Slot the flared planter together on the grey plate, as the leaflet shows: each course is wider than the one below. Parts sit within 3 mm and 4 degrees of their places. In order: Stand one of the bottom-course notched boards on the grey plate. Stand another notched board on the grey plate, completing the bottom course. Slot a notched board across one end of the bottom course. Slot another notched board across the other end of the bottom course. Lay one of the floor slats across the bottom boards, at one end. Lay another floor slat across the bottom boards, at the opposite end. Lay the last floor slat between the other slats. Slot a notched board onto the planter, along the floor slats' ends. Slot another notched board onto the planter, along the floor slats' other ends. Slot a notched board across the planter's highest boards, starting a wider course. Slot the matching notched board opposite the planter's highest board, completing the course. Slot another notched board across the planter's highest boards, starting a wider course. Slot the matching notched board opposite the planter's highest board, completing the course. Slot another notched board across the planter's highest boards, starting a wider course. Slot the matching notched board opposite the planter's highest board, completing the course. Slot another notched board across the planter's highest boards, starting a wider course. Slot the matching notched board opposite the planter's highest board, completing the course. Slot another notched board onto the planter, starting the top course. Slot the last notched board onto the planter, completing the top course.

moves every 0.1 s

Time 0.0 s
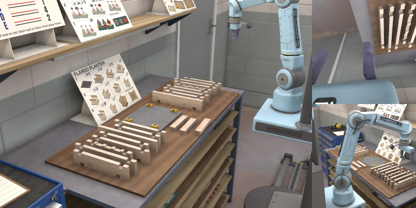C523 R611621778500600500452500412072e660552714

hold
R500497500
R500491500e500491500
R500484500e500483500
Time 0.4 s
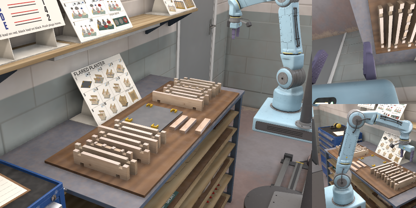C523 R611618778500600500452500412072e660551714

R500483500e500481500
R500489500e500487500
hold
hold
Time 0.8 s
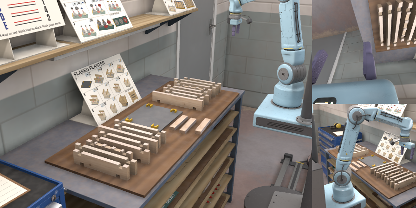C523 R611614778500600500452500412072e660545714

hold
hold
R493509497500500500460
R484519494500500500460
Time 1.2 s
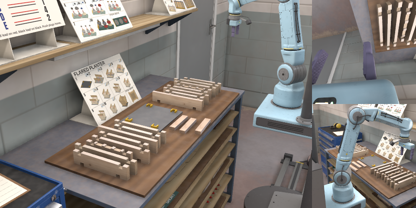C523 R609616777500600500452500412068e659545714

R475529492500500500460
R471534490500500500464
R469536489
R469536489
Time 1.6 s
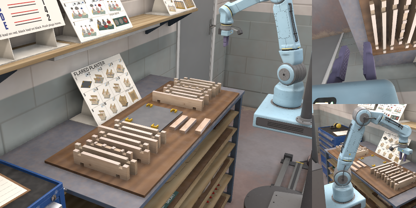C523 R596631773500600500452500412027e652548720

R469537489
R470536490
R470536489
R469537489
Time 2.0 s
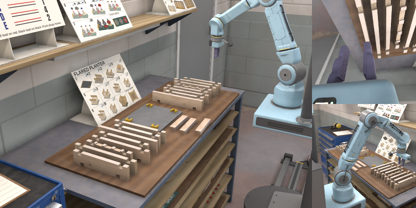C523 R583647768500600500452500412027e642553727

R468536489
R469536489
R469536489
R469536490
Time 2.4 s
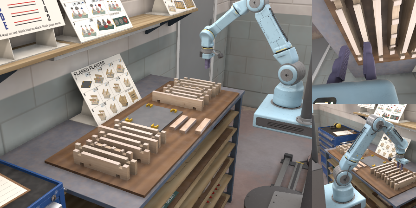C523 R569663763500600500452500412027e628561732

R469536490
R470536489
R475529491
R482520494
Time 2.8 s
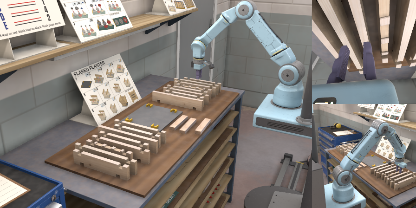C523 R557677759501600500452500412027e615570735

R491510497
hold
hold
hold
